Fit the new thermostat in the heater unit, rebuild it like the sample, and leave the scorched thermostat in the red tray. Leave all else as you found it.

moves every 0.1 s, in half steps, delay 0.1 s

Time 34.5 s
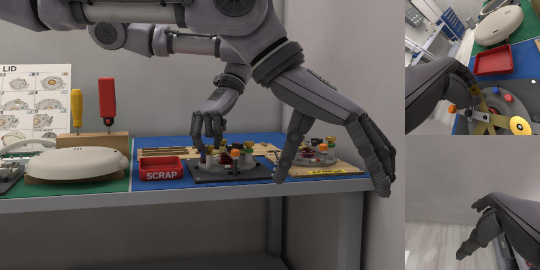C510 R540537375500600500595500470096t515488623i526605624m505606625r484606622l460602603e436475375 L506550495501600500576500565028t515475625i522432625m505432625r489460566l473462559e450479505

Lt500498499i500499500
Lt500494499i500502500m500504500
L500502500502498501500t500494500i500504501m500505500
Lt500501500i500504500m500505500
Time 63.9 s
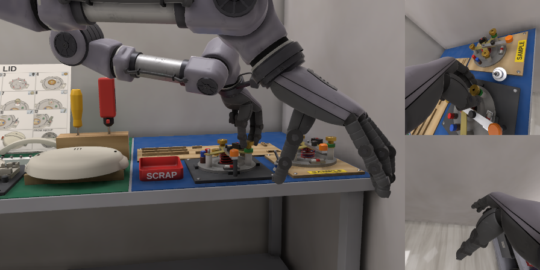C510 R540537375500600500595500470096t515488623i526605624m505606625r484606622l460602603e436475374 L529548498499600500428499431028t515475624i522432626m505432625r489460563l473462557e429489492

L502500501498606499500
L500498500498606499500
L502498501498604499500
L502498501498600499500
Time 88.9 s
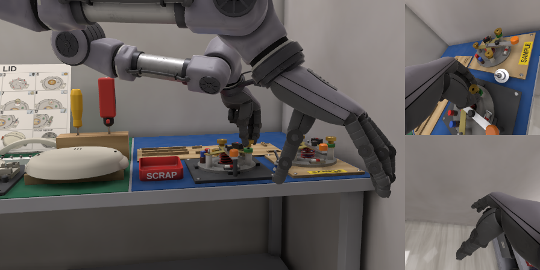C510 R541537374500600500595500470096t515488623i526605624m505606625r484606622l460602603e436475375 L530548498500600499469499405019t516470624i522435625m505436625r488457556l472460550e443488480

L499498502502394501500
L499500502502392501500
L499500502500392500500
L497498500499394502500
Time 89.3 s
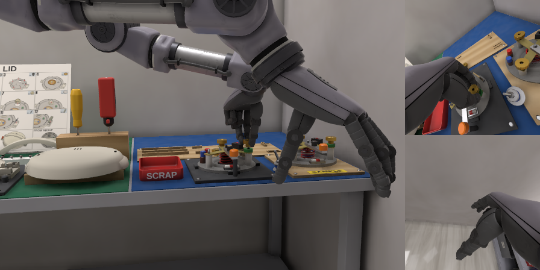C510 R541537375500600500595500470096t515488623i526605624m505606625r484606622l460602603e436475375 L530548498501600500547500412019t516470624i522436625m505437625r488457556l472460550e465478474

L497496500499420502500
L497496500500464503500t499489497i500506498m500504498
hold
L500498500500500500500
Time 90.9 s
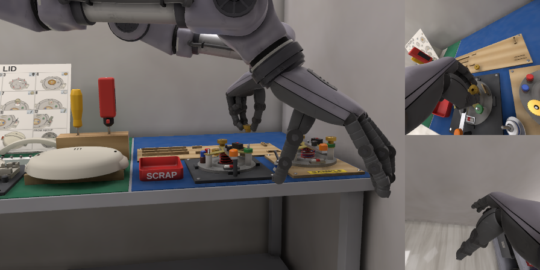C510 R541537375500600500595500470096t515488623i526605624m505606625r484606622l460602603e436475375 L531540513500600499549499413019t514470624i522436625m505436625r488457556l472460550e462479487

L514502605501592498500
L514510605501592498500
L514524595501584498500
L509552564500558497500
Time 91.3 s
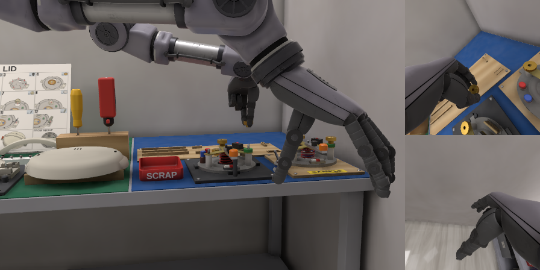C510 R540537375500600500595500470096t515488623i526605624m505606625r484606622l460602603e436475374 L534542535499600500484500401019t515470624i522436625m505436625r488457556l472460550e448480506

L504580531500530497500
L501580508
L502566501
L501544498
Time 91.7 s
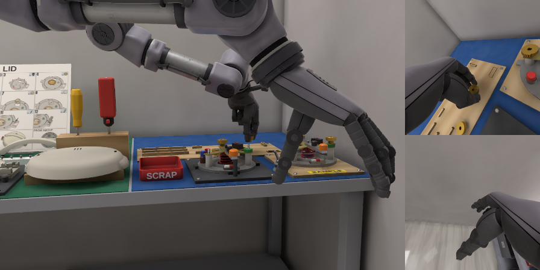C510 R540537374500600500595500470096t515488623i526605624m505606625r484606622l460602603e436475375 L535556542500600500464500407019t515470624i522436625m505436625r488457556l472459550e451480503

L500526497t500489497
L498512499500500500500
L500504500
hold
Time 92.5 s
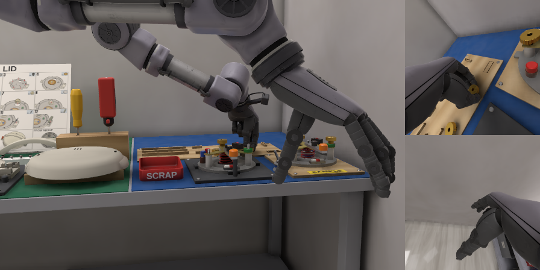C510 R541537375500600500595500470096t515488623i526605624m505606625r484606622l460602603e436475375 L535561542500600500464500407019t514470624i522436625m505436625r488457556l472459550e453480501

hold
Lt500501500i500499500m500499500
Li500499500m500499500
Lt500503500i500497500m500497500
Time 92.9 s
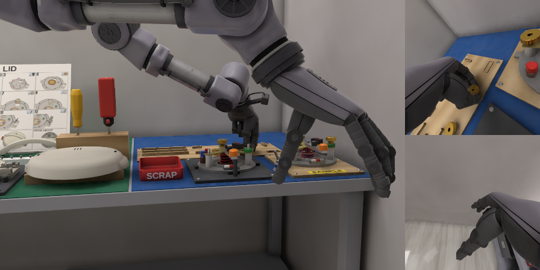C510 R541537375500600500595500470096t515488623i526605624m505606625r484606622l460602603e436475375 L535561542500600500464500407023t514472624i522434625m505435625r488457556l472459550e453480501

Lt500503500i500497500m500496500
Lt501503500m500497500r500501502l500501502
Lr500502506l500501504
Lt501501500i500499500r500503507l500501504
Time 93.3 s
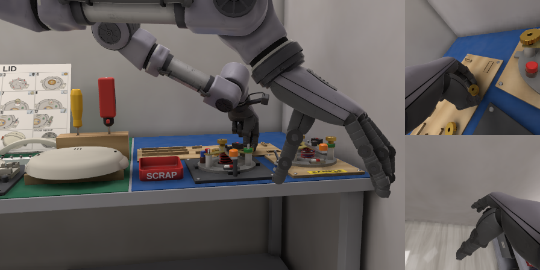C510 R541537375500600500595500470096t515488623i526605624m505606625r484606622l460602603e436475375 L535561542500600500464500407029t514475625i522431625m505431625r488458557l472460552e453480501

Lr500502506l500501505
L500496500r500500504l500501504
L500478500r500500503l500501504
L500456503
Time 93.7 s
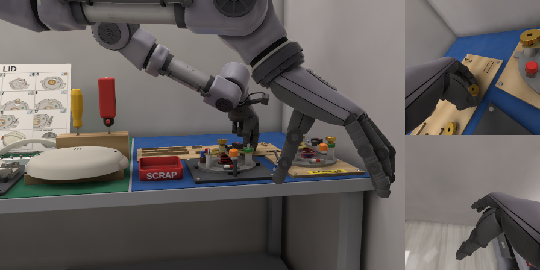C510 R541537375500600500595500470096t515488623i526605624m505606625r484606622l460602603e436475375 L535561542500600500464500407030t515476625i522431625m505431625r489460564l473461557e452480502

L499432502500502500500r500500501
L498418499500510500500
L492424491500540500500
L486444485499570502500
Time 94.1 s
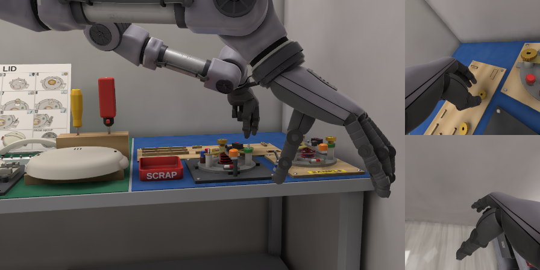C510 R541537375500600500595500470096t515488623i526605624m505606625r484606622l460602603e436475374 L535545542500600500458501409030t515476625i522430625m505431625r489460566l473462559e442478513

L480472480499590502500
L482492477498596499500
L481500476498596499500
L481500478499596502500
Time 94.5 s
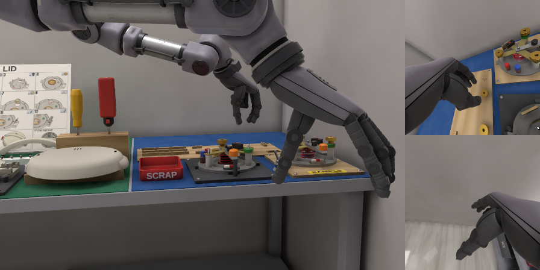C510 R540537375500600500595500470096t515488623i526605624m505606625r484606622l460602603e436475374 L531540537500600500411500454030t515476625i522430625m505431625r489460566l473462559e428470529

L483498480499590502500
L486498482498586499500
L485500484498582499500
L485500486497578500500
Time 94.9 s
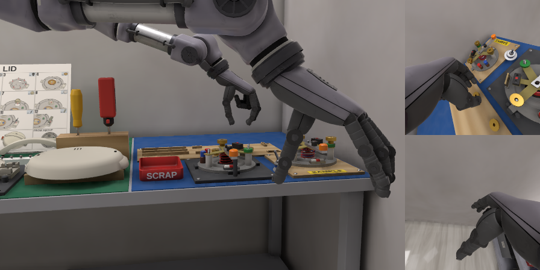C510 R540537375500600500595500470096t515488623i526605624m505606625r484606622l460602603e436475375 L527540532499600501402499518030t515476625i522430625m505431625r489460566l473462559e429460539

L485500484499580502500
L486498482500584500500
L486498479498588499500
L486496479497592500500
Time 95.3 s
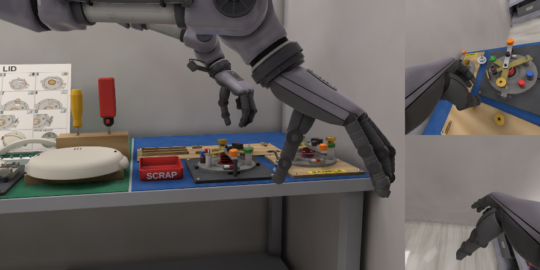C510 R540537375500600500595500470096t515488623i526605624m505606625r484606622l460602603e436475375 L523540529500600502430499572030t515476625i522430625m505431625r489460566l473462559e437456541

L484498478499596502500
L481500478499598502500
L481500478499596502500
L482500477500596503500
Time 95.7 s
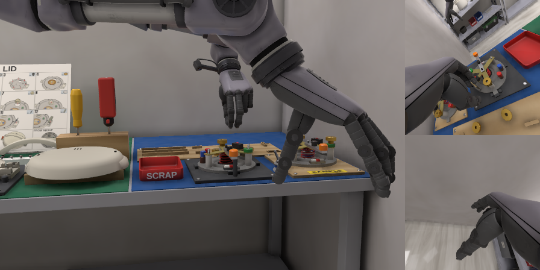C510 R541537375500600500595500470096t515488623i526605624m505606625r484606622l460602603e436475375 L519540524501600500495500600030t515476625i522430625m505431625r489460566l473462559e450462530

L482500477500596503500
L482500477500594503500
L484502478500590503500
L489514484500572503500
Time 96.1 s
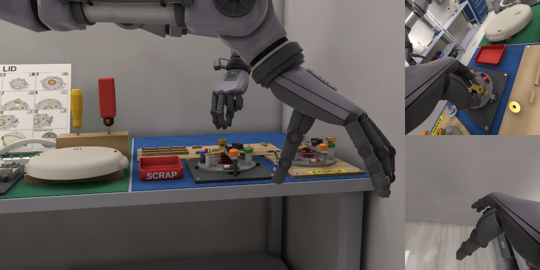C510 R541537375500600500595500470096t515488623i526605624m505606625r484606622l460602603e436475375 L516540519501600500561500580030t515476625i522430625m505431625r489460566l473462559e461468516

L493524490502556501500
L496520495502530501500
hold
L502500501502502501500
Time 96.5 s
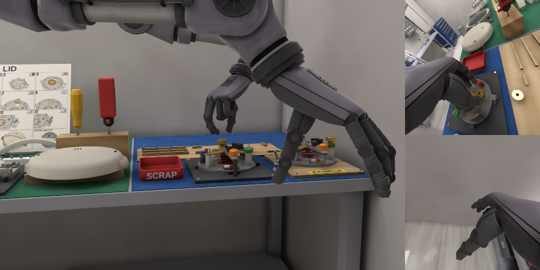C510 R540537374500600500595500470096t515488623i526605624m505606625r484606622l460602603e436475375 L514544517500600499584500555030t515476625i522430625m505431625r489460566l473462559e465470508

hold
hold
L500512500500512500500t500499500i500501500
L501522498500522500500
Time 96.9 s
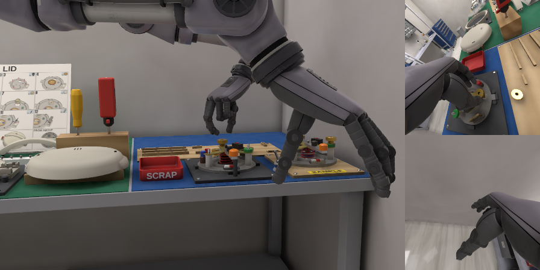C510 R540537375500600500595500470096t515488623i526605624m505606625r484606622l460602603e436475375 L514544518500600500585500553030t515476625i522430625m505431625r489460566l473462559e466470506

L502526497500518500500
L501526498500510500500
L500520500
L498516499
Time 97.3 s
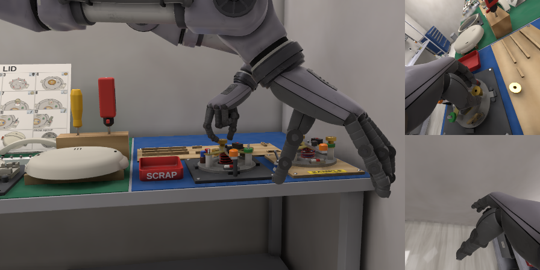C510 R541537375500600500595500470096t515488623i526605624m505606625r484606622l460602603e436475375 L514549517500600499590501543029t515475625i522431625m505431625r489460566l473462559e471468500

L500510500
hold
hold
hold
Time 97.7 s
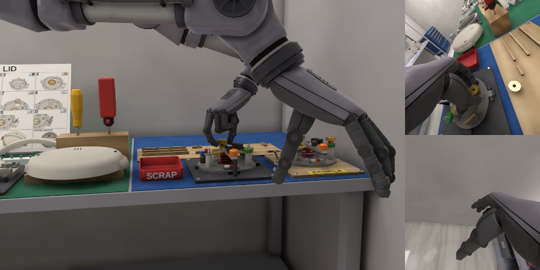C510 R541537375500600500595500470096t515488623i526605624m505606625r484606622l460602603e436475375 L515551517500600500590500543029t515475625i522431625m505431625r489460566l473462559e472468499

Lt500498500i500501500m500501500
Lt500495500i500504500m500505500
Lt500495500i500504500
L500500500500498500500t500500499i500504500m500505500
Lt500501499i500505500m500505500
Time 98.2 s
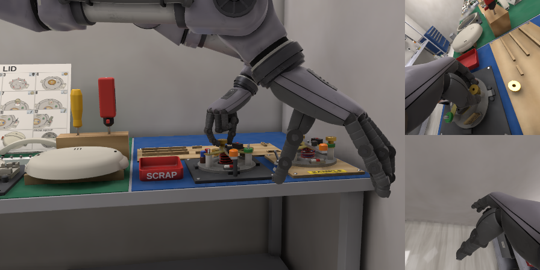C510 R541537375500600500595500470096t515488623i526605624m505606625r484606622l460602603e436475375 L515551517500600500590500544022t515473625i522435625m505436625r489460566l473462559e472468500

L500500500500496500500i500499500m500505500
L500500500501490498500i500499500m500505500
L502500501501476498500t500497500i500503500m500501500
L500500500500442500500t501491499i499507499m500504498r500500498l500500499
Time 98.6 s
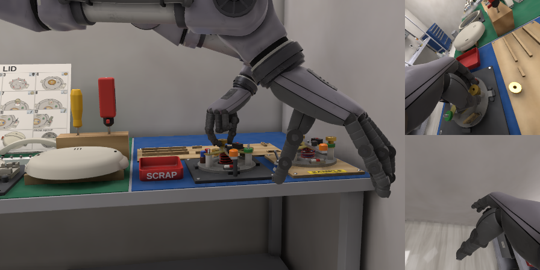C510 R540537374500600500595500470096t515488623i526605624m505606625r484606622l460602603e436475375 L515551517500600500585500552022t515474624i522436626m505439626r489460566l473462559e471468501

L500500503500408500500t502486497i499509498m500506497r500500497l500500497
L499500504500392500500t502483495i499510497m500508496r500500497
L498500503498390499500t503482494i499511496m500509495r500500497l500500498
L498498503498388499500m500509496r500500497l500500498
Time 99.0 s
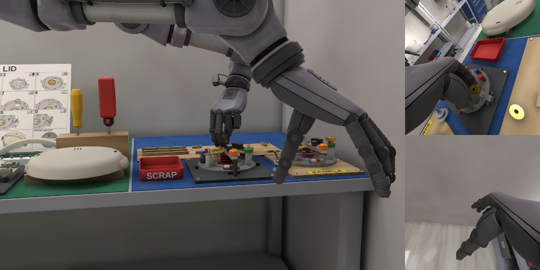C510 R541537374500600500595500470096t515488623i526605624m505606625r484606622l460602603e436475374 L515551517500600501529499596018t514471624i522437626m505440625r489460562l473462556e456469518

L496498502498388499500r500500497l500500498
L497498500497390498500r500500497l500500498
L497500500498390499500t504483495r500499497l500499498
L497500500498400499500
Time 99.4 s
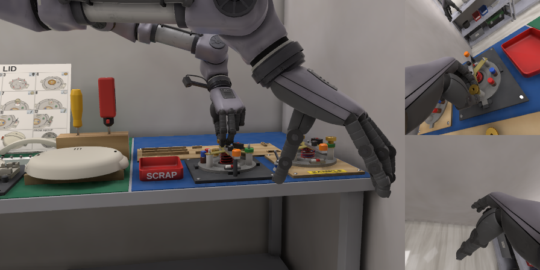C510 R541537375500600500595500470096t515488623i526605624m505606625r484606622l460602603e436475374 L515551517499600501449498586018t513471624i522437625m505440625r489460558l473462554e434465534

L497500500500412497500t505483495m500508496r500499498l500499498
L496498499500418497500
L497498498500422497500
L497498498500420497500i499512496m500509496r500498499l500499499
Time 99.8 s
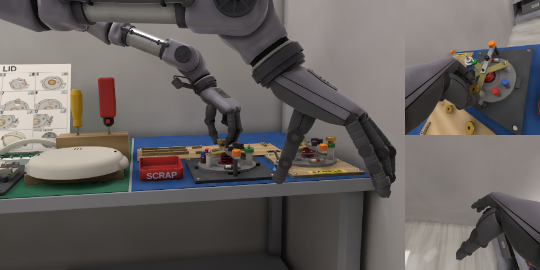C510 R541537375500600500595500470096t515488623i526605624m505606625r484606622l460602603e436475374 L515551518499600500408499540018t514471624i522436625m505439625r488459556l472461552e420467533

L498498496500420497500
L498500496500414500500
L500500497500408500500
L498500499501400498500
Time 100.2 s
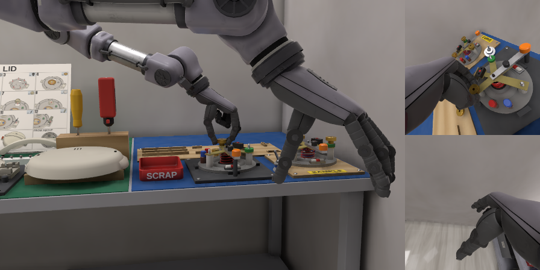C510 R541537375500600500595500470096t515488623i526605624m505606625r484606622l460602603e436475375 L514551517499600499403499478018t515471624i522437625m505439625r488457556l472460551e414477522

L498498499501392498500
L500498497503388500500
L501498498503386500500
L501498498502390501500
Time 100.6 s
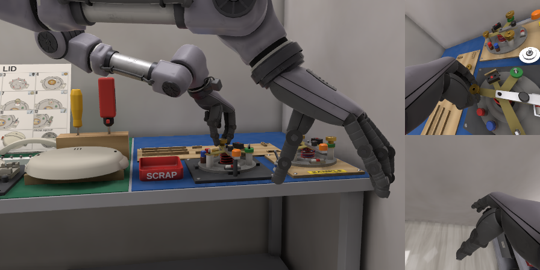C510 R540537375500600500595500470096t515488623i526605624m505606625r484606622l460602603e436475375 L514551517500600499450499414018t515471624i522437625m505440625r488457556l472460551e421486504

L501496498502390501500t502483495m500507497
L501496498502388501500
L503496500502388501500
L502496501502388501500
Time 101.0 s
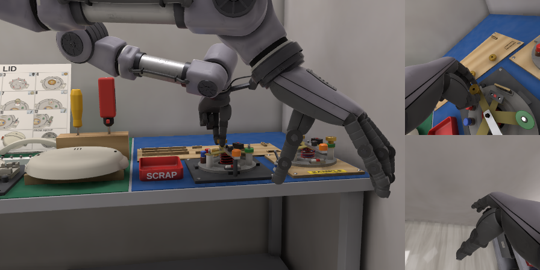C510 R540537374500600500595500470096t515488623i526605624m505606625r484606622l460602603e436475375 L514551517501600499529499404018t514471624i522437625m505440625r488457556l472460551e441486492

L502496501502388501500
L502496501500390503500
L502496501499398502500
L499496502499434502500
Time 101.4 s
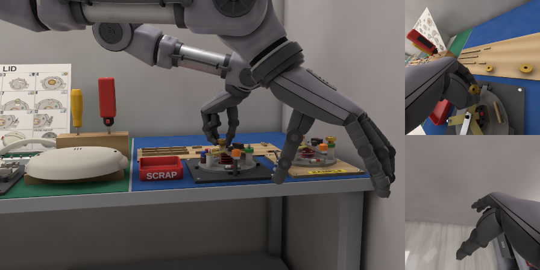C510 R541537375500600500595500470096t515488623i526605624m505606625r484606622l460602603e436475375 L514551517501600500589499455018t514471624i522437625m505440625r488457556l472460551e461479491

L499496502500476503500
hold
hold
Lt503486496i499508498m500505498
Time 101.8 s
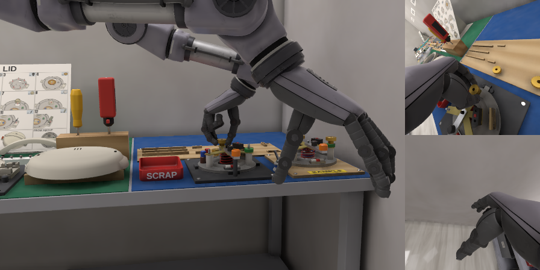C510 R540537374500600500595500470096t515488623i526605624m505606625r484606622l460602603e436475375 L514551517500600500594500465018t514472624i522437625m505440625r488457556l472460551e463477491

L502496501500504500500t501495499i500503499m500502499
L502496501500514500500t500501500i500499500m500499500
L499498502500528500500
L500498500500560500500m500499500
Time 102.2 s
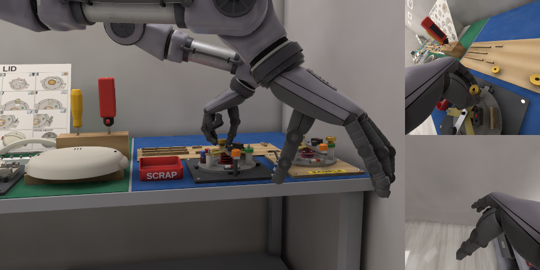C510 R541537375500600500595500470096t515488623i526605624m505606625r484606622l460602603e436475375 L514550517500600500589500455022t514474624i522436625m505438625r488457556l472460551e461478491

L500500500500592500500t500501500i500499500
L498502499500606500500t500503500i500497500m500498500
L500502500501610498500i500497500m500497500
L500500500501610498500
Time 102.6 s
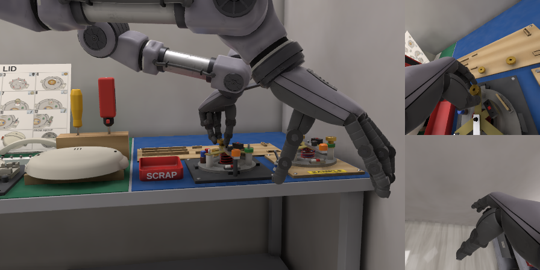C510 R541537375500600500595500470096t515488623i526605624m505606625r484606622l460602603e436475374 L514550517500600500535500406026t514476624i522433625m505436625r488457556l472460551e443486492

L498500499500610500500t500499500m500497500r500501503l500501502
L498502499500608500500t501499500m500497500r500502506l500501504
L500502500498608499500r500503507l500501504
L499500502498610499500r500502506l500501505
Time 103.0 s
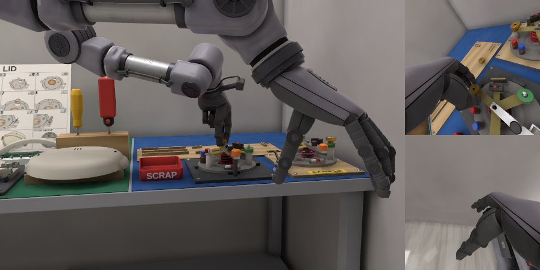C510 R540537374500600500595500470096t515488623i526605624m505606625r484606622l460602603e436475374 L514551517499600500454500411028t515475624i522432626m505432625r489459561l473461555e423486502

L499500502498610499500r500501504
L500502500498612499500r500500503l500501503
L500500500497608498500l500501502
L500498500496598499500
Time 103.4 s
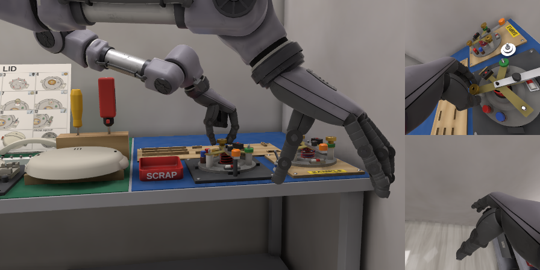C510 R540537375500600500595500470096t515488623i526605624m505606625r484606622l460602603e436475375 L514551517499600501404500473028t515475624i522432626m505432626r489460566l473462559e413478520

L500500503497590500500
L502500501497584500500
L500500503497578500500
L500500503497578500500
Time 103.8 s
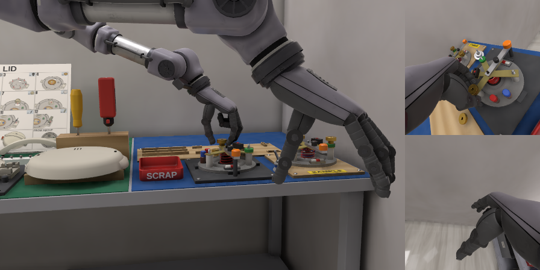C510 R540537375500600500595500470096t515488623i526605624m505606625r484606622l460602603e436475375 L514551517500600501407499537028t515475624i522432626m505432626r489460566l473462559e419468533

L502500501499578502500
L503498500499580502500
L503498500496580502500
L501498498496590502500
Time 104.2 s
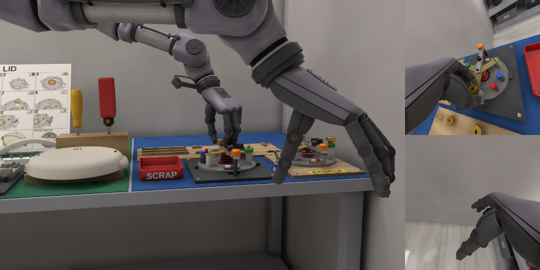C510 R541537375500600500595500470096t515488623i526605624m505606625r484606622l460602603e436475375 L514551518501600502444499583027t515475624i522432626m505433625r489460566l473462559e432464536

L500498497498602503500m500498500
L500500497499608504500m500498500
L502498497499608504500
L502498497499608504500
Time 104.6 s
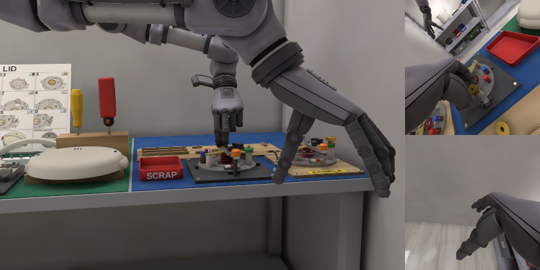C510 R541537375500600500595500470096t515488623i526605624m505606625r484606622l460602603e436475375 L514551518501600501520499598028t515475624i522432626m505431625r489460566l473462559e452469522

L501498496500610503500
L501496496500610503500
L498496496502606504500
L500496497502568504500
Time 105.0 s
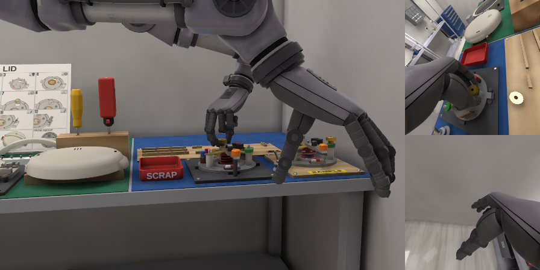C510 R541537375500600500595500470096t515488623i526605624m505606625r484606622l460602603e436475375 L514551518502600500585499553029t515475624i522432626m505431625r489460566l473462559e469469503

L500498497500524503500
L500498500500504503500
hold
hold
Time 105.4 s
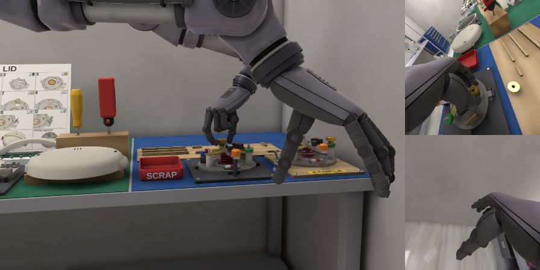C510 R541537375500600500595500470096t515488623i526605624m505606625r484606622l460602603e436475375 L514550517500600500590500543029t515475624i522432626m505431625r489460566l473462559e471469500

Lt500499500i500502500m500501500
Lt500496500i499506500m500504500
L500500500500498500500t500496500m500505500
Lt500499500i499506499m500505500
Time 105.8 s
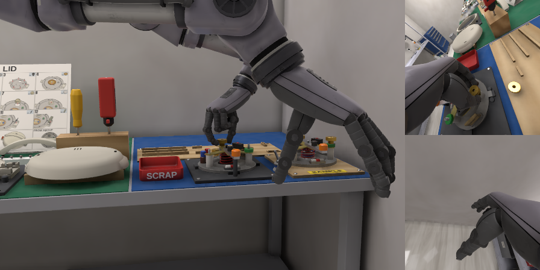C510 R541537375500600500595500470096t515488623i526605624m505606625r484606622l460602603e436475375 L514550517500600500590500543023t515473624i522436626m505435625r489460566l473462559e471469500

L498502499500498500500t500501500i500502499m500505500
L498502499500496500500m500505500
L500500500500490500500m500505500
L502500501500476500500t501495499i500501500m500500499
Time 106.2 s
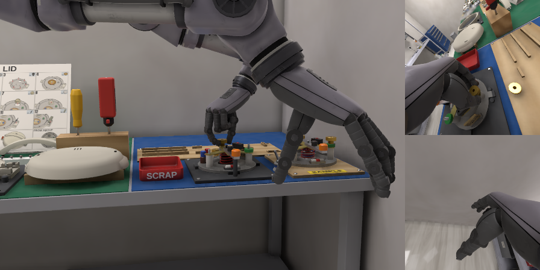C510 R540537375500600500595500470096t515488623i526605624m505606625r484606622l460602603e436475375 L514551517500600500588500547022t515475624i522438625m505439626r489460566l473462559e470469501

L502500501501442498500t501490498i500503499m500502498r500500498l500500498
L500500503501408498500t501487497i500506498m500504497r500500497
L498500503498394499500t501488497i499508498m500505498r500500497l500500497
L498498503498390499500t503488497m500506498r500500497
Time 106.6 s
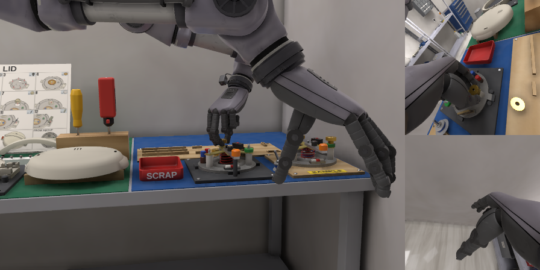C510 R541537374500600500595500470096t515488623i526605624m505606625r484606622l460602603e436475374 L514551517500600501548499588019t513472624i522437625m505439625r489460563l473462557e460469514

L498498503498388499500r500500497l500500498
L498500503498390499500r500500497l500500498
L498500503498388499500r500500497l500500498
L496500502498390499500
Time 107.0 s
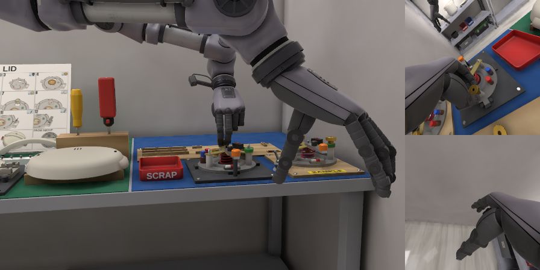C510 R541537374500600500595500470096t515488623i526605624m505606625r484606622l460602603e436475374 L515551517499600501466498594019t514472624i522437626m505438625r489460559l473462555e438465532

L496500502498404499500r500499497l500499498
L496500502500414497500
L496500502500420497500
L496500499500420497500t502490498i499509497m500507497r500499499l500499498
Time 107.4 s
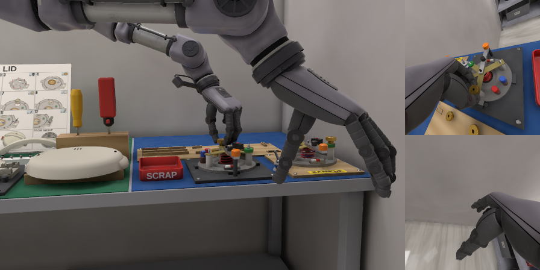C510 R541537374500600500595500470096t515488623i526605624m505606625r484606622l460602603e436475374 L514550517499600500415499553019t515471624i522437626m505438625r488459557l473462553e423465535

L496500499500420497500
L496500499501418498500
L496500499501414498500
L496500499501406498500
